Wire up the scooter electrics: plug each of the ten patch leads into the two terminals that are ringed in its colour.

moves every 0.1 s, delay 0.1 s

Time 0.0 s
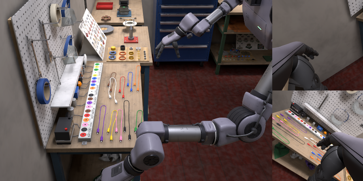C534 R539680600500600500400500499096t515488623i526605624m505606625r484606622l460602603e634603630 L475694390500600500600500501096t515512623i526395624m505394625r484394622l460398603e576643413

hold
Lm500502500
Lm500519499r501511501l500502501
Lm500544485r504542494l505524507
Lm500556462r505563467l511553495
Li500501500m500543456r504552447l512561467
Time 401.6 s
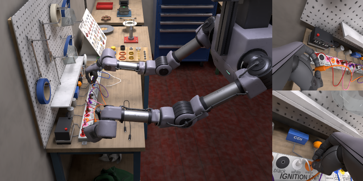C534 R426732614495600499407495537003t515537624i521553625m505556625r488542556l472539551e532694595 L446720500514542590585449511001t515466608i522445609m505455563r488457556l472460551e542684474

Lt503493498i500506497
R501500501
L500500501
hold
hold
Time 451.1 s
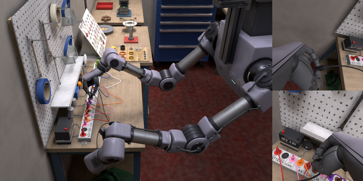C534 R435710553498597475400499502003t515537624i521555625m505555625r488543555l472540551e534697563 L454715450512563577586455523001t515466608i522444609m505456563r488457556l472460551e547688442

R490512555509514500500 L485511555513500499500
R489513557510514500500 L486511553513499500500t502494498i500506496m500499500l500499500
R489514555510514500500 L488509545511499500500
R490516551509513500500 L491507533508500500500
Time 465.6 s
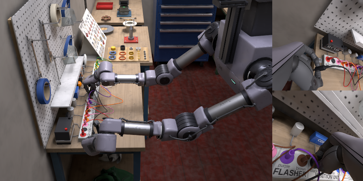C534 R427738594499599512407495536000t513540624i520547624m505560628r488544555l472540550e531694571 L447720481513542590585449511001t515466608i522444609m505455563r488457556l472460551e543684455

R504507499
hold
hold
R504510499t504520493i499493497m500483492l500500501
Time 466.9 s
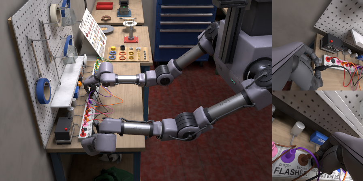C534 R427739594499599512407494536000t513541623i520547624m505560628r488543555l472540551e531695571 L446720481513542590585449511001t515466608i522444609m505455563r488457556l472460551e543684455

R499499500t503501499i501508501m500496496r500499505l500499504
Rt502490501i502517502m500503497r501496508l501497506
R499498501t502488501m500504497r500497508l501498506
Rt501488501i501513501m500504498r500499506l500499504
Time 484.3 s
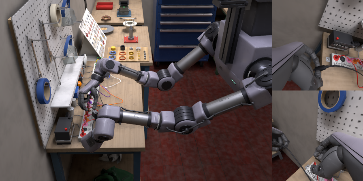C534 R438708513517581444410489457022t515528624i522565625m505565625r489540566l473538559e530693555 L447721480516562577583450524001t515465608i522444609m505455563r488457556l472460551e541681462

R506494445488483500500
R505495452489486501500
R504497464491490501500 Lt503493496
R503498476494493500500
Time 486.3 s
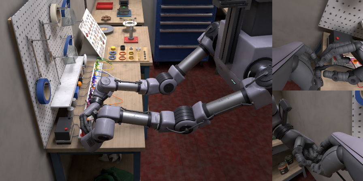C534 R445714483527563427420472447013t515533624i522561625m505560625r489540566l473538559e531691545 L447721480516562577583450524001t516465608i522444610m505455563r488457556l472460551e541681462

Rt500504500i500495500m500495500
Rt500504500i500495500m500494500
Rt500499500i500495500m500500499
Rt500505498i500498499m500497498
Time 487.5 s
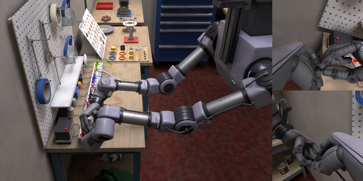C534 R445714482527563427420472447004t515537624i521556625m505555625r489540561l473538555e531691545 L447721480516562577583449524001t516466608i522444610m505455563r488457556l472460551e541681462

Rt501512496r500501497l500501498
L501501498t500501500i500499500
L501500493t500501500i500499500
Rr500501498l500501498 L500498488t500503500i500497500
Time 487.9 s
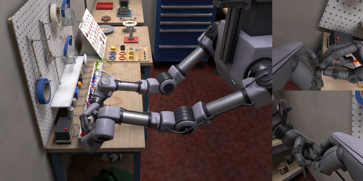C534 R445715483527563427420472447004t515537624i521556625m505555625r488541558l473538553e531691545 L447721479516562577583450524003t516467608i522442610m505455563r488457556l472460551e541681462

L499495483t500506500i501493500m500501503r500501503l500501502
R499499500501501500500 L499494482t500504500m500502507r500502506l501502505
R497499504506504497500r500502499l500501499 L500495484t500502500m500502507r500502508l501503506
R495499508511507493500 L501496489m500501507l500502506
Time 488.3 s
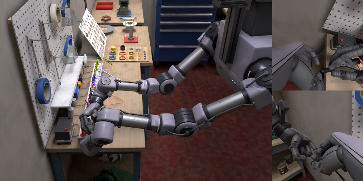C534 R445714483526564428418475448004t515537624i521556625m505555625r488542556l472539551e531691545 L447719472515562577583450524010t516472608i522436610m505457568r489459561l473462555e540681457

R492498513517510491500 L500498494m500500505r500500504
R490499517521513490500t501513495m500492496
R489499521522516490500t501515494i499492497m500491496 Li500501499r500500502l500500501
R488501523522518491500t501517493i499491496m500490495 Lm500500501l500500501
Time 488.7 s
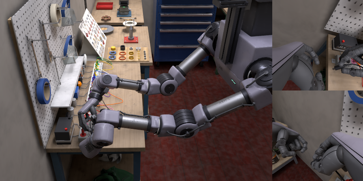C534 R441715490525578442408500460004t515537624i521556625m505555625r488543555l472540551e531689540 L447718470516562577583450524010t516472608i522435610m505457573r489460565l473463559e540680456

R488501525523519494500t501518493
R488502526523520496500
R488504528523522498500
R488505527522522500500
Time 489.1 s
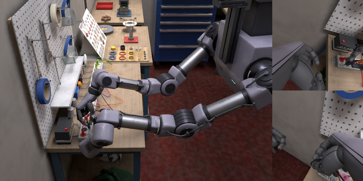C534 R436716502517591463401514491003t515537624i521556625m505555625r488543555l472540551e530686534 L447718470516562577583450524010t516472608i522436609m505457574r489460566l473463559e540680456

R488504526521522503500
R488505525520521505500
R489508523519520507500
R491511519517518508500
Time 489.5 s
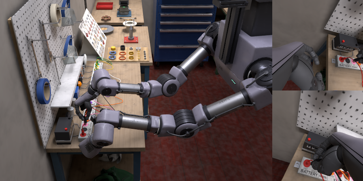C534 R431718512506598483402509520003t515537624i521555625m505555625r488543555l472540551e531684531 L447718470516562577583450524010t516472608i522436609m505457574r489460566l473463559e540680456

R493517513513513508500
R495522507508508506500
R497525504504504503500
R498523501t502515495i499493498m500491496
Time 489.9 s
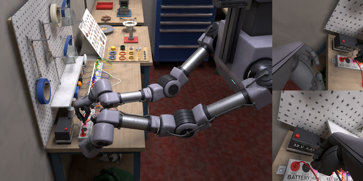C534 R428725518495600499407495537003t515537624i521556625m505555625r488543555l472540551e532684529 L447718470516562577583449524010t516472608i522436609m505457574r489460566l473463559e540680456

R499519501t501512496i500494498m500493496
R499513500m500493497
Rt501513496
hold
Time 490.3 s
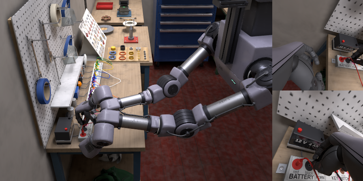C534 R427732518494600499407495537004t515537624i521556625m505555625r488543555l472540551e532685530 L447718470516562577583450524010t516472608i522436609m505457574r489460566l473463559e540680456

hold
hold
R500502500502500499500
R500503499504500497500
R499503498504500496500
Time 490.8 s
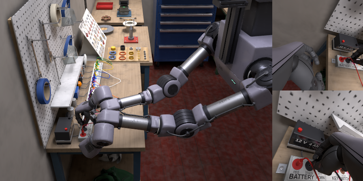C534 R427732518495600500407495537004t515537624i521556625m505555626r488543555l472540551e532684530 L447718470516562577583449524010t516472608i522436609m505457574r489460566l473463559e540680456

R498502497504500497500
R499505499
R501507499
R502507500
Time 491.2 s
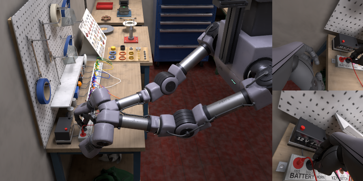C534 R427734517499600505407497537004t515537624i521556625m505555626r488543555l472540551e528680529 L447718470516562577583450524010t516472608i522436609m505457574r489460566l473463559e540680456

R502505500
R502504500t502515495i499492498m500491496
Rt502517494i499491497m500490496
Rt502519493i499490497m500489495 L501500500
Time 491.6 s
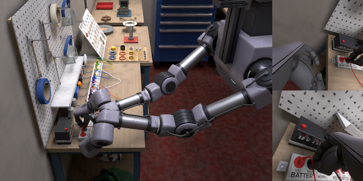C534 R427735517498600505407497537003t515537624i521556625m505555626r488543555l472540551e529680529 L446718470516562577583450524010t516472608i522436609m505457574r489460566l473463559e540680456

Ri499490496
Rt502523490i499488495m500487493
Rt504533484i499483492m500482490
R502504501t504534483i499482492
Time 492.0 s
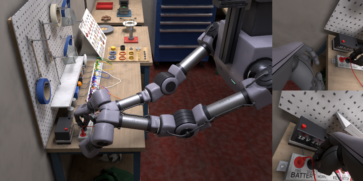C534 R427735517498600505407497537002t515538624i521555625m505555626r488543555l472540551e529680529 L447718470516562577583450524010t516472608i522436609m505457574r489460566l473463559e540681456

R503507501
R505510500t505534482m500481489
R507513500
R508514500
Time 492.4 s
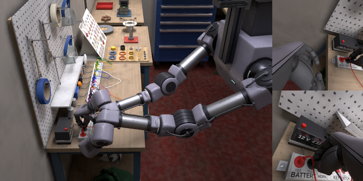C534 R427736518498600505407496537002t515538624i521555625m505555626r488543555l472540551e529681529 L446718470516562577583450524010t516472608i522436609m505457574r489460566l473463559e540681456

R508515500
R509517500500500498500
R510517500
hold
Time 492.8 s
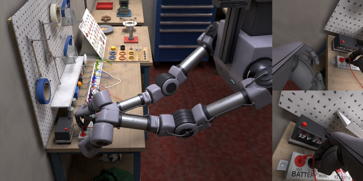C534 R427737518497600506407495537001t515539623i521555625m505555626r488543555l472540551e530682529 L446718470515562577583450524010t516472608i522436609m505457574r489460566l473463559e540680456

hold
R507512500 L516499494500499500500
R504508500t504533483 L529497488
R502503500t503524489i499488494m500488493r500499502l500499502 L543496482501499499500
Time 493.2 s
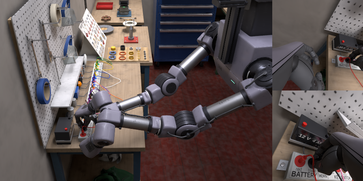C534 R427737518498600506407496537001t515539623i521555625m505555626r488543555l472540551e530682529 L449717469515562577583450525010t516472608i522436609m505457574r489460566l473463559e541683456

R500499500t501505497i500500498m500500497r500499505l500499504 L547492479502499500500
R500498500t500491501i501509500m500509499r500497509l501498508 L551491476
R499497500t500489501i501510500m500510500 L552491475
R499491500t499488502i501509501m500509501r500498506 L547491477500501499500
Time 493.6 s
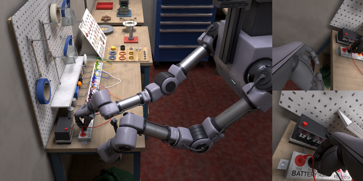C534 R428736517499600505407497537010t516536623i522561625m505560625r489541562l473538556e529680529 L469714460513562578583450526010t516472608i522436609m505457574r489460566l473463559e555698453

R499486500t499494501i500504501m500504501l500500502 L542492480499502499500
R501481501499500500500i500500501 L532494485499502499500
R502478504497499499500t500501500i500499500m500499500 L521496490
R505479510492497497500 L509497495500501499500
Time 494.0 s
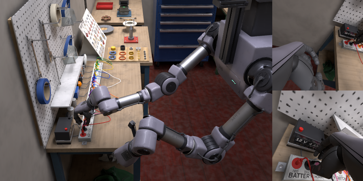C534 R428730518499600504407498537024t515527625i522566626m505566626r489540566l473538560e529681529 L484711452514563577583450525010t516472608i522436609m505457574r489460566l473463559e566706446

R508482515486495496500 L503499498
R513485519481491496500
R516486519477487496500
R518485517476484498500
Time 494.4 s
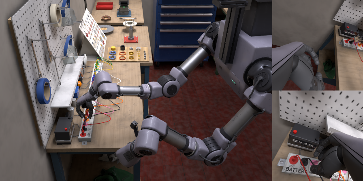C534 R433722524506598479404511524022t515528625i522566626m505566626r489540566l473538560e533690537 L485711451515563577583450525010t516472608i522436609m505457574r489460566l473463559e568707444

R518482514476482500500
R521480509478480502500
R523479506480478504500
R525479503481477505500
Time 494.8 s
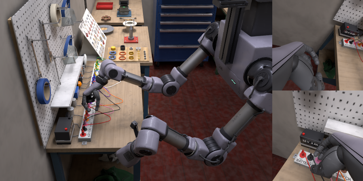C534 R440715527511589456401512498022t515528625i522566626m505566626r489540566l473538560e535697550 L485711451515562577583449525010t516472608i522436609m505457574r489460566l473463559e568706444

R528479502481476507500
R531480500483476507500
R534481499484476508500
R534484498486477508500
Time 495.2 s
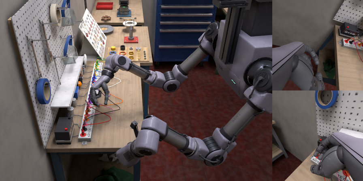C534 R453706526521578441407496463022t515528625i522566626m505566626r489540566l473538560e539702566 L485711451515562577583449525010t516472608i522436609m505457574r489460566l473463559e568706444

R532487499488480507500
R526491499491484505500
R518495499494489503500
R508498499
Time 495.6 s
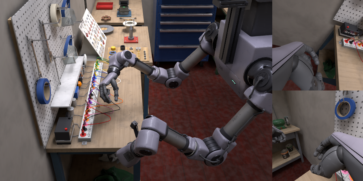C534 R465701525529572437421481442022t515528625i522566626m505566626r489540566l473538560e544704578 L485711451515562577583449525010t516472608i522436609m505457574r489460566l473463559e568706444

hold
R499500500499500500500
hold
hold
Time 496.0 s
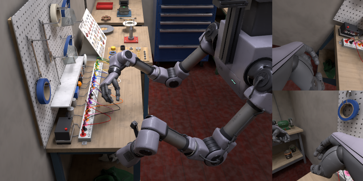C534 R467700525530571436423479440022t515528625i522566626m505566626r489540566l473538560e544704580 L485711451515563577583449525010t516472608i522436609m505457574r489460566l473463559e568706444

R500500500
hold
hold
hold
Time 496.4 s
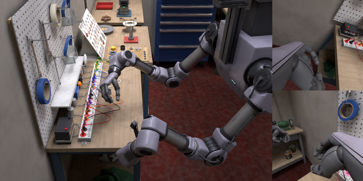C534 R467700525530571436423479440022t515528625i522566626m505566626r489540566l473538560e545704580 L485711451515563577583449525010t516472608i522436609m505457574r489460566l473463559e568706444

hold
hold
hold
hold
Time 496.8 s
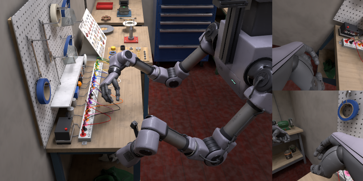C534 R467700525530571436423479440022t515528625i522566626m505566626r489540566l473538560e545704580 L485711451515563577583449525010t516472608i522436609m505457574r489460566l473463559e568706444

done
